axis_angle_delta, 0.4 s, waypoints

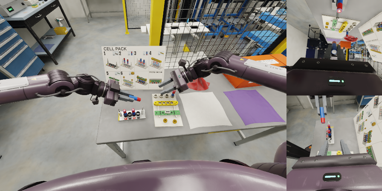R 487 -142 194, -1 82 -58, 100 1 0, 40. L 439 21 204, 0 -84 -54, 100 1 -1, 17. Base. Head -6 53. Camera 130 -8 624, 60 -6 -80, -10 -100 0

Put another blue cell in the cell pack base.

right position: 2.0 -3.0 -1.8; rotation: -1.00 -0.02 0.00 14.5
left position: 0.1 0.5 -1.4; rotation: 1.00 0.01 0.00 14.3; gripper: 0.1
base: 0.0 0.0 0.0
